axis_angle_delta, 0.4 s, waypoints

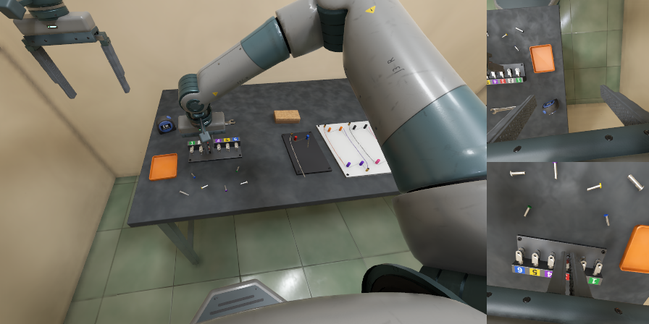R 619 4 49, 22 -3 -97, 7 100 -2, 7. L 688 270 273, 0 0 -100, 0 100 0, 128. Camera 132 -14 545, 63 -14 -77, -21 -98 0

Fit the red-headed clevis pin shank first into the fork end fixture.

right position: 0.0 0.0 0.0; rotation: 0.15 0.99 -0.01 10.3; gripper: 0.4
left position: 0.0 0.0 0.0; rotation: 0.90 -0.43 0.10 0.1
